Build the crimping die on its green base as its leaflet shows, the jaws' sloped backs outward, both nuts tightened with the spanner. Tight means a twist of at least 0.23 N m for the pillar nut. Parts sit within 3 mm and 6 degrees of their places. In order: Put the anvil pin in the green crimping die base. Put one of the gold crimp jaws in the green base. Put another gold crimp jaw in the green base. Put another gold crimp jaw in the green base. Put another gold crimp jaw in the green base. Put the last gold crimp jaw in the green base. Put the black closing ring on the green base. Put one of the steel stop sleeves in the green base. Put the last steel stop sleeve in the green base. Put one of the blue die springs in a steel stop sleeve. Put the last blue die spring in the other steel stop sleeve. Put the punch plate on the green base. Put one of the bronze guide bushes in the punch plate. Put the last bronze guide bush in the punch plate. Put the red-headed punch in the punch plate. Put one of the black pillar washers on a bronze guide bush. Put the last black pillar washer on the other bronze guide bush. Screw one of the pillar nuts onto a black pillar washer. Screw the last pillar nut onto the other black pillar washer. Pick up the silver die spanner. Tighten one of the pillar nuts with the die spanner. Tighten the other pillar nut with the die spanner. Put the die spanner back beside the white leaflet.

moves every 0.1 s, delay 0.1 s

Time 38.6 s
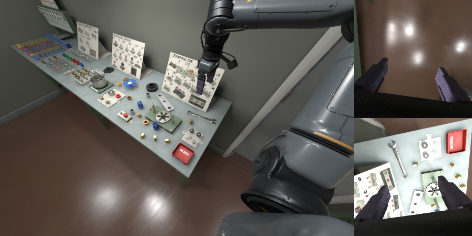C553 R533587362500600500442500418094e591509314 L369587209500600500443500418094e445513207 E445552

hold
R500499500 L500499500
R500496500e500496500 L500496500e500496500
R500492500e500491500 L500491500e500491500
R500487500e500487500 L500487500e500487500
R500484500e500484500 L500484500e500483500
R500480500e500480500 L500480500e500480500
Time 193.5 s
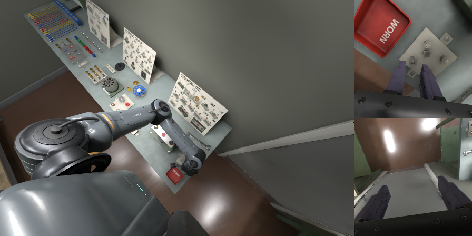C569 R620587180500600500430500572094e562509131 L513723246500600500528500596030e476627305 E545569

L500512500
L499516500
L500517500500499500500
L500514500
L500510500
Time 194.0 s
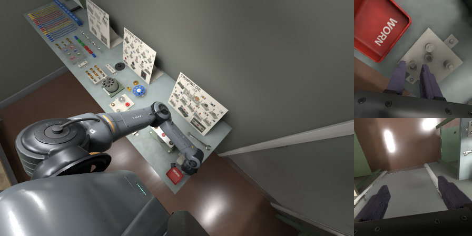C569 R620587180500600500430500572094e562509131 L513730246499600500527500596030e475629303 E545569

L500506500
L500503500
hold
hold
L500500500500500499482
hold
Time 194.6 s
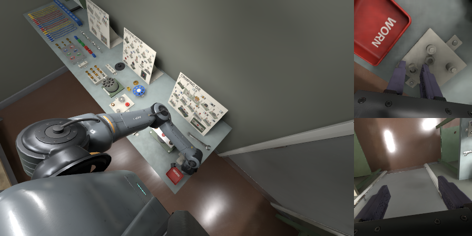C569 R620587180500600500430500572094e562509131 L513732246500600500527500596030e474630302 E545569

L500500500500500500500
hold
hold
hold
hold
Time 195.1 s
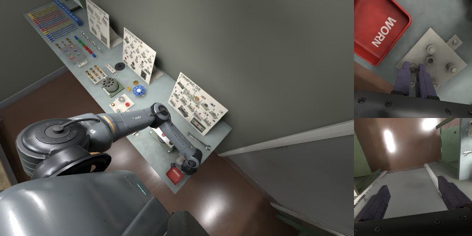C569 R620587180500600500430500572094e562509131 L513732246500600500527500596016e474630302 E545569

hold
L500498500
L499492501
L498485503
L490478512500497500500
L482474522500495500500e484487527
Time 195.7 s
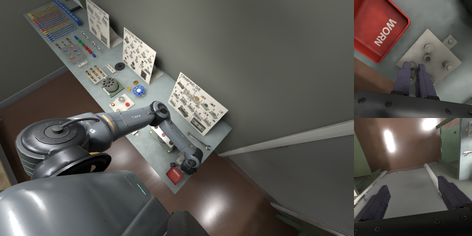C569 R620587180500600500430500572094e562509131 L512727247501600500526500596016e474630304 E545569

L476473530500493501500
L473473533500492501500
L471473534500492500500
L471473535500493500500
L472473536500493501500e467475530
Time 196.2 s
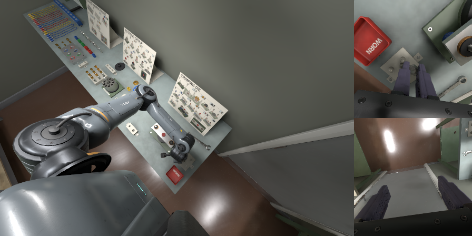C569 R620587180500600500430500572094e562509131 L498712264501600500513500599016e460622321 E545569

L471475535500492501500e470467530
L470480537500491500500e464467526
L468486538500491500500e453472521
L467490539500491500500
L468492539500491500500
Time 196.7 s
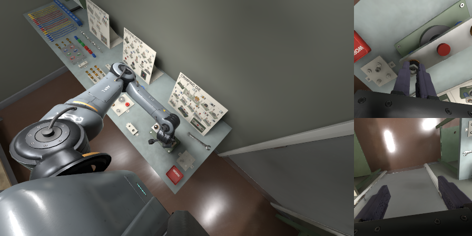C569 R620587180500600500430500572094e562509131 L482701285500600500497500600016e439606336 E545569

L468492540500491500500
L467492540500491500500
L468493539500491500500
L470495536500492500500
L478502526500494500500
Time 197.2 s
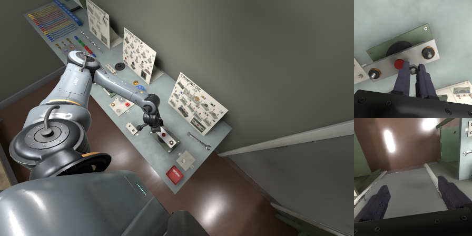C569 R620587180500600500430500572094e562509131 L464697307500600500480500598016e408593337 E545569

L487508515500497500500
L496507506
L499502502
hold
hold
L501509500
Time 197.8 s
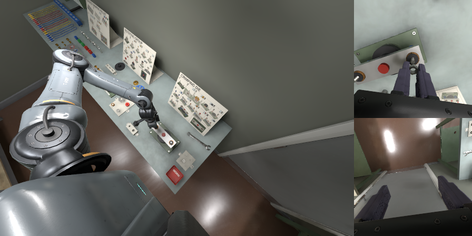C569 R620587180500600500430500572094e562509131 L459699313500600500476500597016e400590335 E545569

L501516500
L500517499
L500513500
L500510500
L500507500
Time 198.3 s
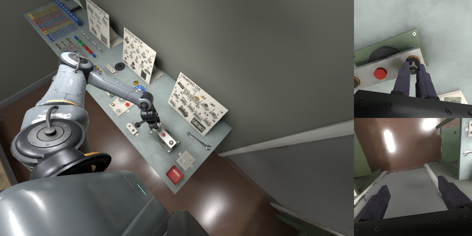C569 R620587180500600500430500572094e562509131 L460706313500600500476500597016e402593335 E545569

L500506500
L500506500
L500504500
hold
hold
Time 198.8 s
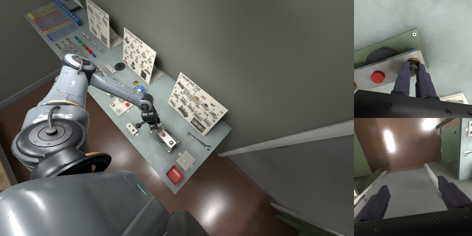C569 R620587180500600500430500572094e562509131 L460709313500600500476500597016e403595335 E545569

L500502500500514500500
L500502500500529500500
L500502500500542500500
L500502500500551500500e505496503
L500502500500555501500
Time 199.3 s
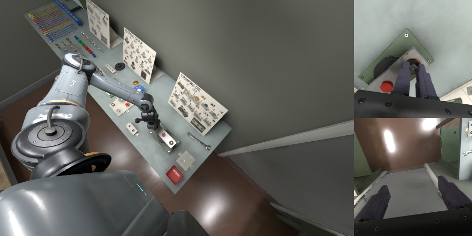C569 R620587180500600500430500572094e562509131 L460709313500600500524500597016e403594335 E545569

L500502500500555501500
L500502500500555500500
L500501500500556500500e504496503
L500501500500556500500
L500501500500556500500
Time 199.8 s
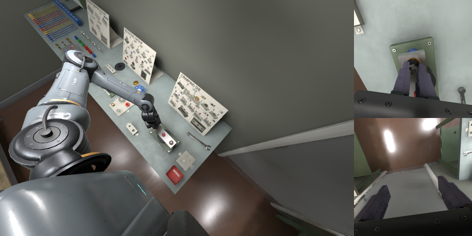C569 R620587180500600500430500572094e562509131 L460709313500600500596500527016e406592337 E545569

L500501500500556500500e505497502
L500501500500555500500
L500501500500555500500e506495503
L500501500500555500500
L500501500500555500500
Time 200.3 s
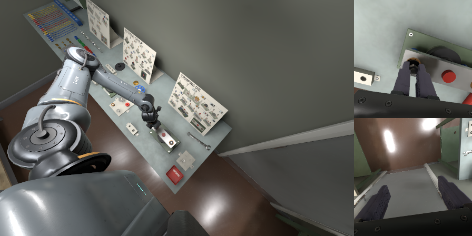C569 R620587180500600500430500572094e562509131 L460709313500600500571500430016e408590338 E545569

L500501500500555500500
L500501500500555500500e501499501
L500501500500555500500
L500501500500555500500e499502499
L500501500500555500500
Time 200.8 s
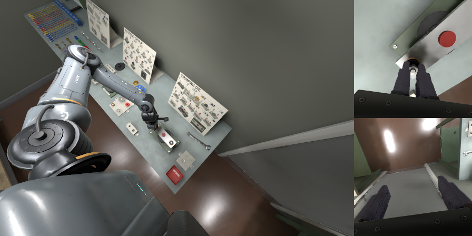C569 R620587180500600500430500572094e562509131 L460709313500600500474500403016e410589339 E545569

L500501500500555500500
L500501500500554500500
L500501500500546500500
L500501500500535500500
L500500500500520500500
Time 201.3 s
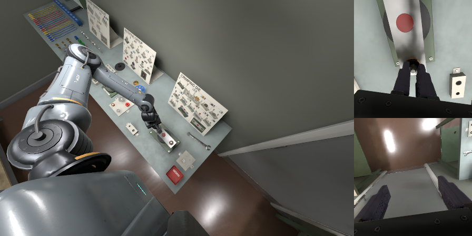C569 R620587180500600500430500572094e562509131 L460709313500600500406500465016e410588339 E545569

hold
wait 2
L500500500500500500510
L500500500500500500509
hold
hold
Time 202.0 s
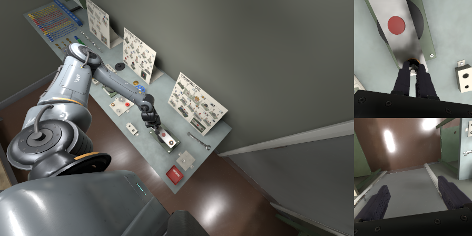C569 R620587180500600500430500572094e562509131 L460709313500600500403500476017e411588339 E545569

hold
hold
L500500500500492500500
L500500500500479500500
L500500500500464500500
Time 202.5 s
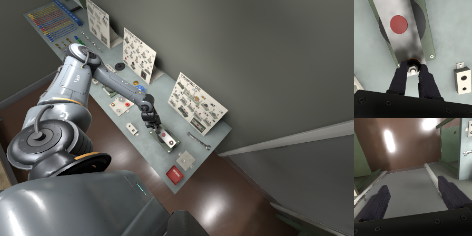C569 R620587180500600500430500572094e562509131 L460709313500600500406500467025e410588339 E545569

L500500500500452500500
L500500500500446500500
L499500500500444500500e497503498
L499500500500444500500
L501500500500444500500
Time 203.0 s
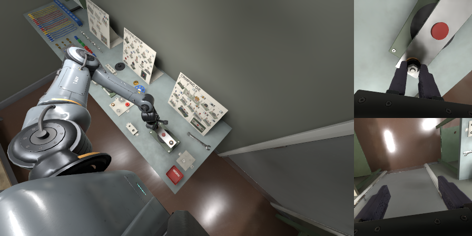C569 R620587180500600500430500572094e562509131 L459709313500600500472500404025e408590338 E545569

L500501500500444500500
L500500500500444500500
L500500500500444500500e497502499
L500500500500444500500
L501499500500444500500
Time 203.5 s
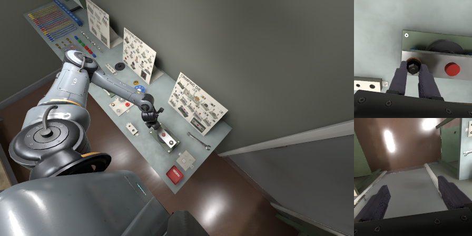C569 R620587180500600500430500572094e562509131 L460709313500600500571500430025e406592337 E545569

L500500500500444500500
L500500500500444500500e498501499
L500500500500443500500
L501500500500444500500
L499500500500444500500
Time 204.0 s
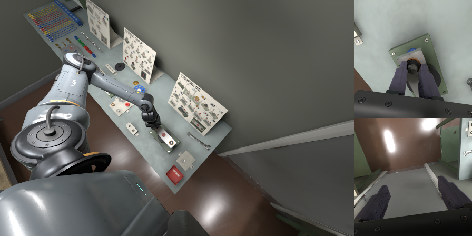C569 R620587180500600500430500572094e562509131 L460709313500600500596500529025e404594336 E545569

L500500500500444500500
L500500500500444500500
L500500500500444500500e499502499
L500500500500444500500
L500500500500444500500
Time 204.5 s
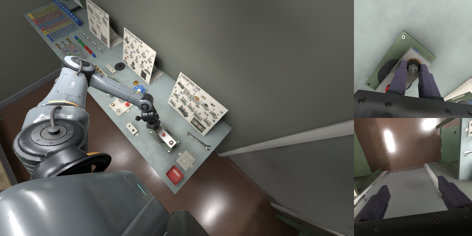C569 R620587180500600500430500572094e562509131 L460709313500600500521500598025e402596334 E545569

L499500500500444500500
L500500500500449500500
L500500500500458500500e500500500
L500500500500472500488
L501500500500487500500
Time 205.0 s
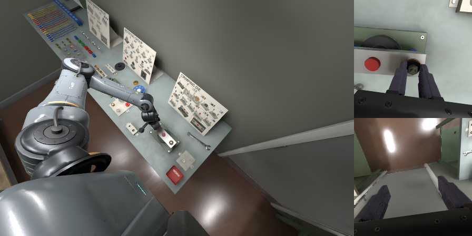C569 R620587180500600500430500572094e562509131 L459709313500600500435500576025e401597333 E545569

L500500499
hold
hold
hold
L500500500500508500500
L500500500500522500500
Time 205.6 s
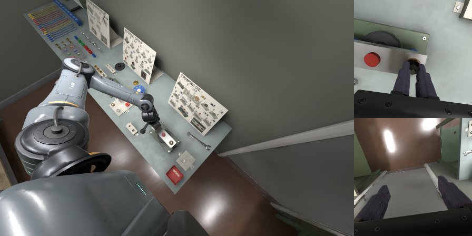C569 R620587180500600500430500572094e562509131 L460709313500600500431500573016e401597333 E545569

L500500500500536500500
L500500500500547500500
L500500500500554500500
L500500500500556500500e504495503
L500500500500556500500
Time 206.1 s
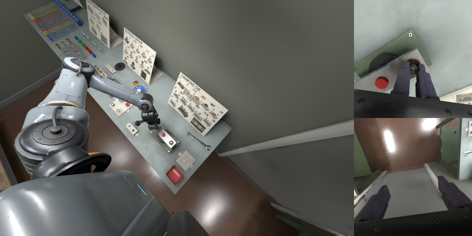C569 R620587180500600500430500572094e562509131 L460709313500600500505500600016e401597334 E545569

L500500500500556500500
L500500500500556501500
L500500500500557501500
L500500500500557500500e504496503
L500500500500556500500
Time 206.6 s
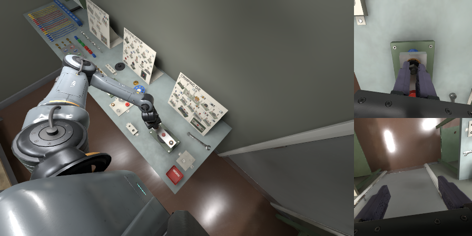C569 R620587180500600500430500572094e562509131 L460709313500600500590500543016e403595335 E545569

L500500499500556500500
L500500499500556500500
L500500499500556500500e505495503
L500500500500556500500
L500500500500556500500
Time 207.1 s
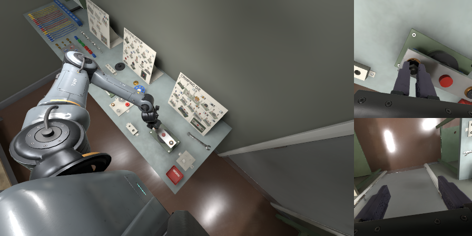C569 R620587180500600500430500572094e562509131 L460709313500600500581500441016e405593336 E545569

L500500500500556500500
L500500500500557501500
L500500500500556501500e507494505
L500500500500556500500
L500500500500556500500
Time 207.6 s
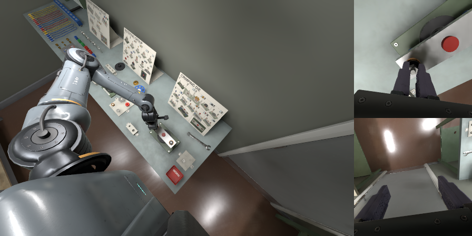C569 R620587180500600500430500572094e562509131 L460709313500600500487500401016e407591338 E545569

L500500500500556500500
L500500500500556500500
L500500500500551500500e507493504
L500500500500542500500
L500500500500528501500
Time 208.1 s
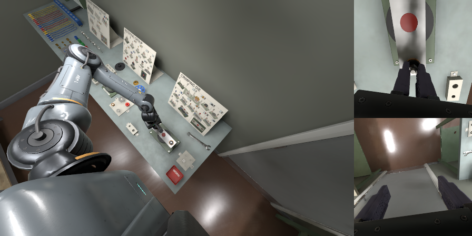C569 R620587180500600500430500572094e562509131 L460709313500600500409500458016e410588339 E545569

L500500500500513500500
hold
hold
L500500500500499500510
L500500500500499500509
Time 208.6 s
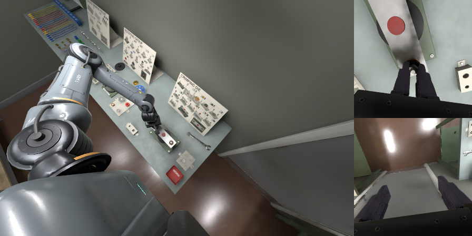C569 R620587180500600500430500572094e562509131 L460709313500600500403500476016e411588339 E545569

L500500500500500500500
hold
L500500500500498500500
L500500500500486500500
L500500500500471500500
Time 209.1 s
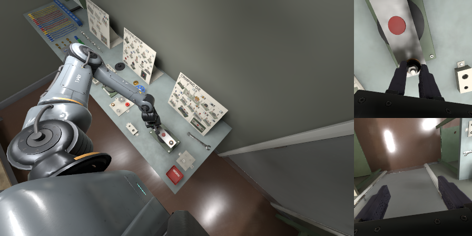C569 R620587180500600500430500572094e562509131 L460709313500600500404500472026e411588339 E545569

L500500500500458500500
L499500500500449500500
L500500500500445500500
L500500500500444500500
L500500500500444500500e497503498
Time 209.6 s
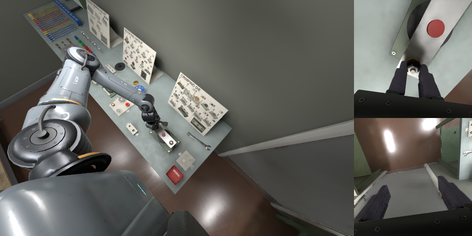C569 R620587180500600500430500572094e562509131 L460709313500600500462500408025e408590338 E545569

L500500500500443500500
L501500500500443500500
L499500500500444500500
L499500500500444500500e497501499
L500500500500444500500
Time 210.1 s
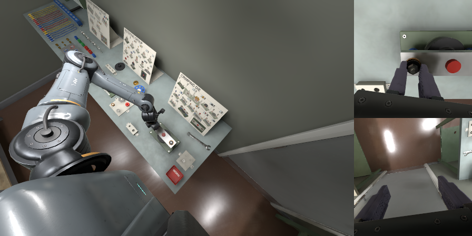C569 R620587180500600500430500572094e562509131 L459709313500600500563500422025e405593337 E545569

L501500500500444500500
L500500500500444500500
L500500500501444500500
L500500500500444500500
L500500500500444500500e498502499
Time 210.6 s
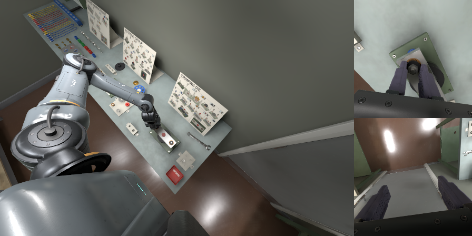C569 R620587180500600500430500572094e562509131 L460709313500600500598500518025e404594335 E545569

L500500500500444500500
L501500500500444500500
L499500500500444500500
L500500500500444500500e498501499
L500500500500443500500
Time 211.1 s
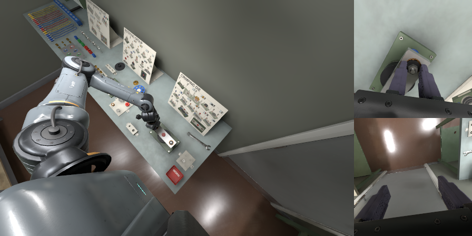C569 R620587180500600500430500572094e562509131 L459709313500600500531500595025e402596334 E545569

L501500500500443500500
L500500500500445500500
L500500500500454500500
L500500500500465500488
L500500500500480500500
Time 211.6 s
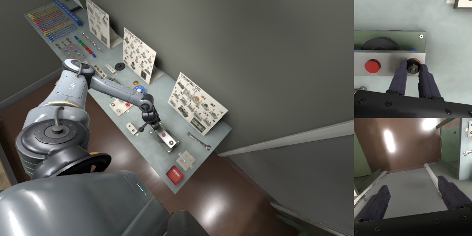C569 R620587180500600500430500572094e562509131 L460709313500600500439500579025e401598333 E545569

hold
hold
hold
hold
L500500500500502500500
L500500500500514500500e502496503
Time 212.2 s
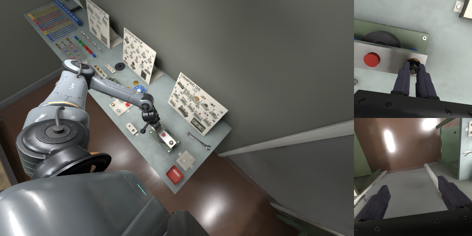C569 R620587180500600500430500572094e562509131 L460709313500600500430500572016e400598333 E545569

L500500500500529500500
L500500500500542500500
L500500500500551500500
L500500500500555500500
L500500500500556500500e503496503
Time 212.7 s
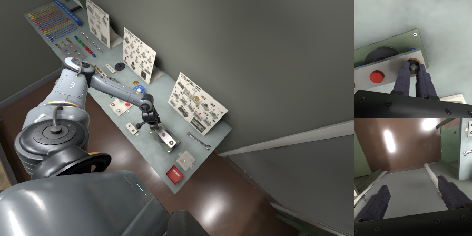C569 R620587180500600500430500572094e562509131 L460709313500600500484500599016e401597334 E545569

L500500500500556500500
L500500500500557500500
L500500500500557500500
L500500500500556500500e504495503
L500500500500556500500
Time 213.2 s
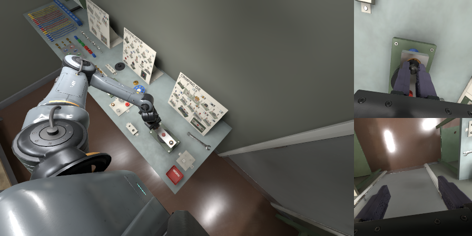C569 R620587180500600500430500572094e562509131 L460709313500600500579500561016e403595335 E545569

L500500500500556500500
L500500500500556500500
L500500500500556500500
L500500500500556500500e504494504
L500500500500557500500
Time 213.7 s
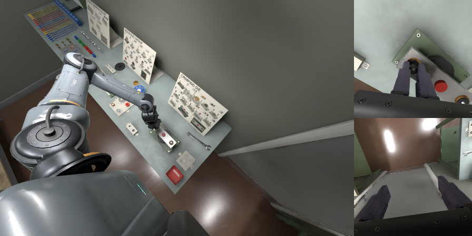C569 R620587180500600500430500572094e562509131 L460709313500600500592500460016e404594336 E545569

L500500500500556500500
L500500500500556500500
L500500500500556500500e506494504
L500500500500556500500
L500500500500556500500
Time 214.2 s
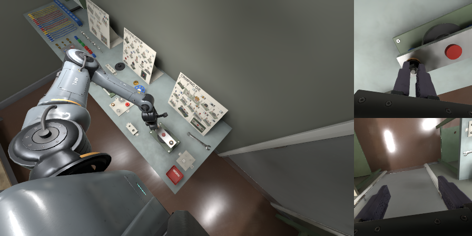C569 R620587180500600500430500572094e562509131 L460709313500600500509500400016e407591338 E545569

L500500500500556500500
L500500500500557500500
L500500500500555500500
L500500500500546500500e507495503
L500500500500536500500
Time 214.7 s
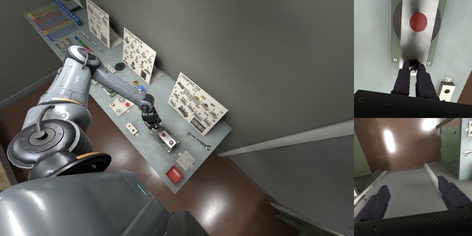C569 R620587180500600500430500572094e562509131 L460709313500600500417500444016e409589339 E545569

L500500500500520500500
L500500500500507500500
hold
hold
L500500500500499500510
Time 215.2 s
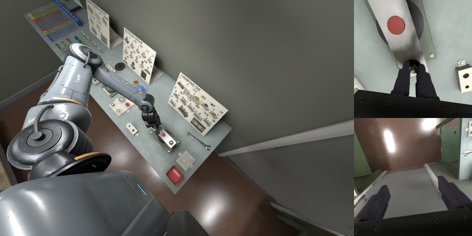C569 R620587180500600500430500572094e562509131 L460709313500600500403500476016e411588339 E545569

L500500500500499500509
hold
hold
L500500500500498500500
L500500500500486500500
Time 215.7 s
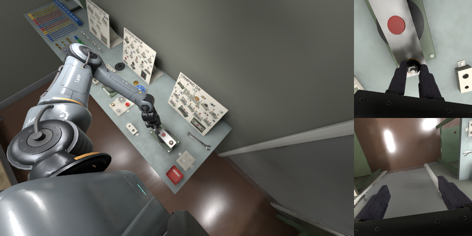C569 R620587180500600500430500572094e562509131 L460709313500600500403500475026e411588339 E545569

L500500500500472500500
L500500500500458500500
L500500500500448500500
L500500499500444500500e496503498
L500500500500444500500
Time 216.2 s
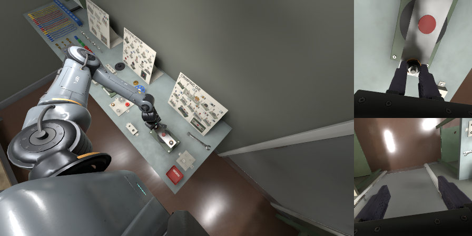C569 R620587180500600500430500572094e562509131 L460709313500600500443500418025e409590338 E545569

L500500500500444500500
L499500500500444500500
L500500500500444500500
L501500500500444500500e498502499
L500500500500444500500
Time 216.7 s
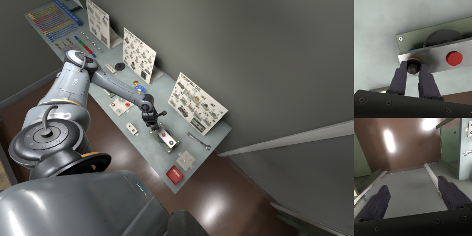C569 R620587180500600500430500572094e562509131 L460710313500600500545500411025e406592337 E545569

L500500500500444500500
L499500500500444500500
L500500500501444500500
L500500500500444500500e499502499
L500500499500444500500
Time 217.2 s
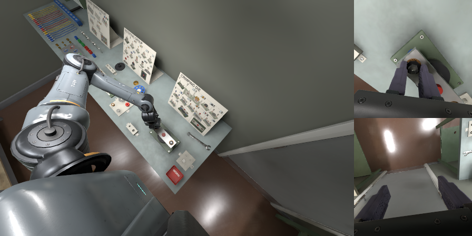C569 R620587180500600500430500572094e562509131 L459710313500600500600500497025e404594335 E545569

L501499500500443500500
L500500499500443500500
L500501500500444500500
L500500501500444500500e498503498
L500500501500444500500
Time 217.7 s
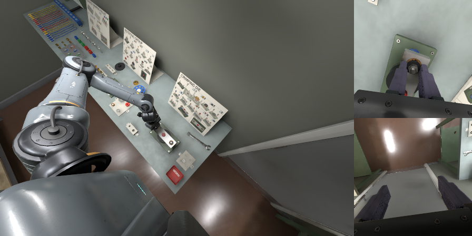C569 R620587180500600500430500572094e562509131 L460709313500600500550500586025e402596334 E545569

L500500500500444500500
L500500499500444500500e498501499
L500500500500445500500
L500500501500453500500
L499500499500465500488
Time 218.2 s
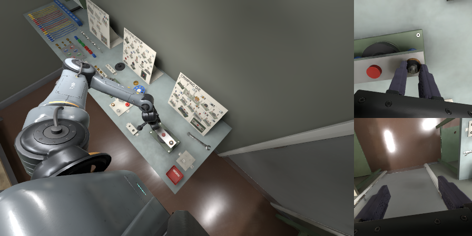C569 R620587180500600500430500572094e562509131 L460710313500600500450500587025e401597333 E545569

L500500500500480500500
hold
hold
hold
hold
